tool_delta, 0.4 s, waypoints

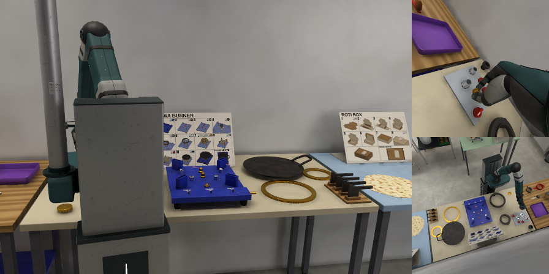R -566 498 1558, 0 100 0, -53 0 85, 2, tips 15 35 124, 16 60 125, 7 44 63. Base. Camera 1464, 1 26 97, 100 -3 0

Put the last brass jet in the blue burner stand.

R379385499501499534498t501508497i501492498m500500500 B500500500
